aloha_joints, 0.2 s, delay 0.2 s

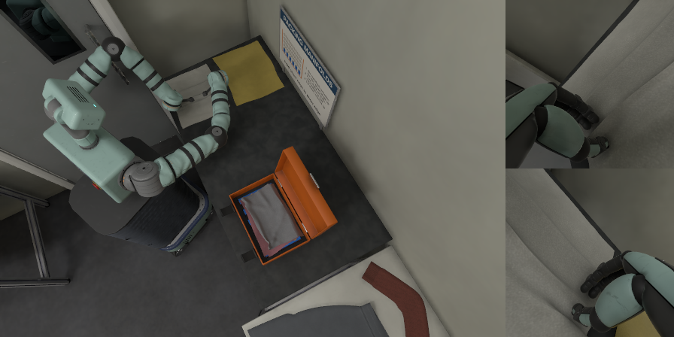R joints 78 29 -64 61 104 -59 -9, 616 -10 11, 0 1 -100, 43 90 1, 17, tips 13 26 102, 17 54 104, 3 58 104. L joints 115 23 -116 102 -122 98 -46, 445 74 12, 1 1 -100, -43 -90 -2, 20, tips 13 -25 104, 17 -56 105, 4 -58 105. Torso joints 224. Base. Camera 97 -785 1319, 22 26 -94, 62 -78 -7
[2.011, 0.400, -2.032, 1.788, -2.134, 1.718, -0.809, 0.25, 0.013, -0.025, 0.104, 0.017, -0.056, 0.105, 0.004, -0.058, 0.105, 1.355, 0.506, -1.114, 1.061, 1.823, -1.037, -0.158, 0.21, 0.013, 0.026, 0.102, 0.017, 0.054, 0.104, 0.003, 0.058, 0.104, 0.224, 0.000, 0.000, 0.000]

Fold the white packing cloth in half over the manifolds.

[2.008, 0.397, -2.033, 1.785, -2.135, 1.717, -0.808, 0.35, 0.013, -0.017, 0.105, 0.018, -0.058, 0.105, 0.003, -0.058, 0.105, 1.352, 0.505, -1.112, 1.059, 1.823, -1.032, -0.164, 0.03, 0.014, 0.035, 0.101, 0.017, 0.050, 0.103, 0.003, 0.052, 0.104, 0.224, 0.000, 0.000, 0.000]
